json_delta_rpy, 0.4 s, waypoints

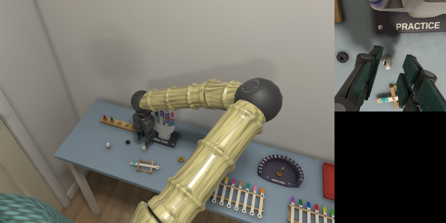R 672 -188 860, 0 0 -100, -56 -83 0, 32. Base. Camera -42 -338 1824, 67 5 -74, 8 -100 0

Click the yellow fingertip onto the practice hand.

{"arm": {"position": {"x": -0.4, "y": 0.5, "z": -49.8}, "rotation": {"roll": 0.4, "pitch": -0.2, "yaw": 1.1}}}
